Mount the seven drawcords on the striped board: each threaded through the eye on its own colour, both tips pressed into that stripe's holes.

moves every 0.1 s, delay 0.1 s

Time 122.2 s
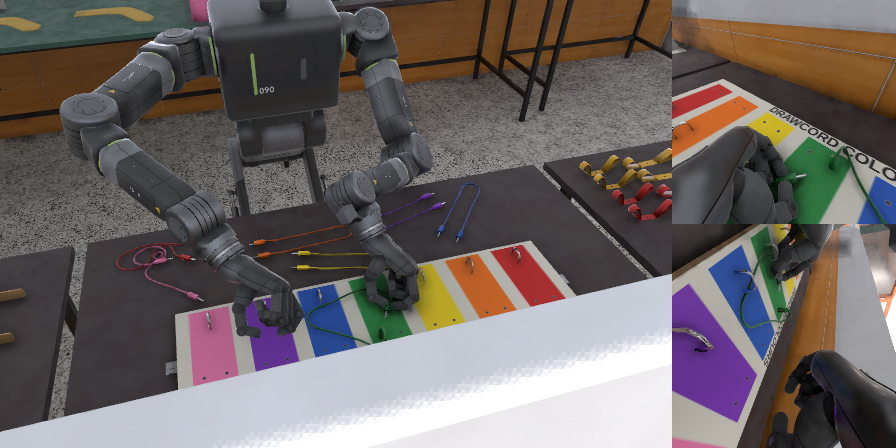C540 R474666372505571430600500507013t517527606i517567608m507544574r490541566l479539559e391616453 L524682401486583446404500526000t518465606i519444607m506457571r490460563l479461557e540666502

Lt500498500i500502500m500500497
Lm500500497r500500497l500499498
Lt500498499i500502499r500499498
Lt500497499i500503499
hold
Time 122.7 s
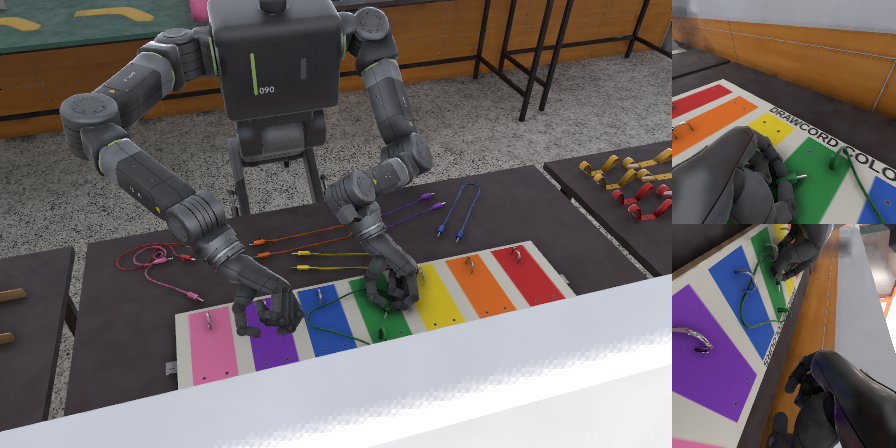C540 R474666372505571430600500507013t517527606i517567608m507544574r490541566l479539559e391616453 L524682401486583446404500526000t518465606i519444608m506457567r490459560l479460554e540666502

L500497501
L500496501499501501500e503497499
L500495500
L501493500500501500500
L501489501501501499500
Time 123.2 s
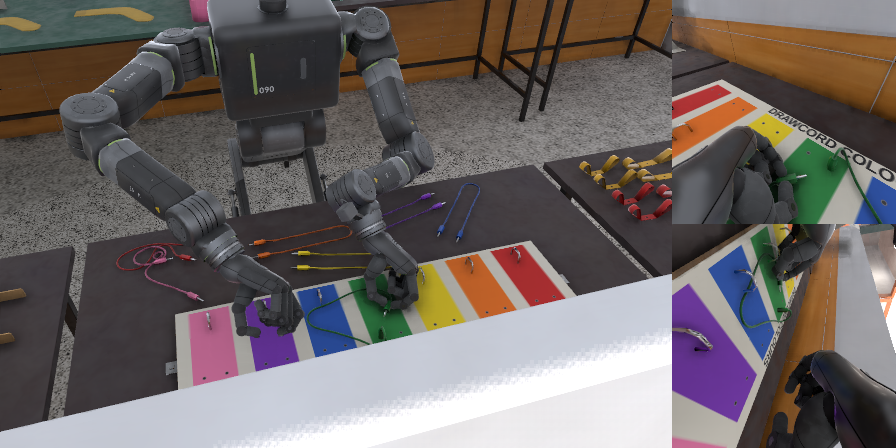C540 R474666372505571430600500507013t517527606i517567608m507544574r490541566l479539559e391616454 L524680401484582445404500527000t518465606i518444608m506457567r490459559l479460554e541665502

L501486501503505498500
L500486501507509497500
L501487501510513496500
L502486500511515495500
L503488499510516494500
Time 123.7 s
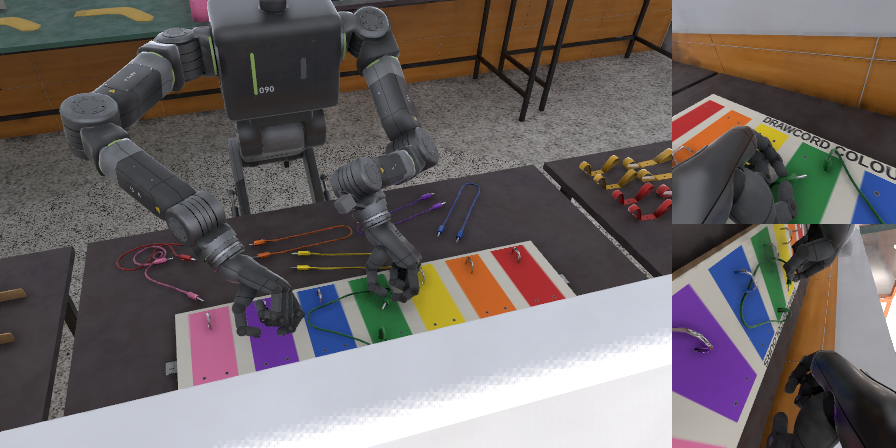C540 R474666372505571430600500507013t517527606i517567608m507544574r490541566l479539559e391616453 L524674401481589459410501543000t518465606i518444608m506457567r490459559l479460554e544659498

L503488499509517493500
L503490498508518492500
L504490498507518491500
L505491497506517491500
L505491497505517491500e509484496
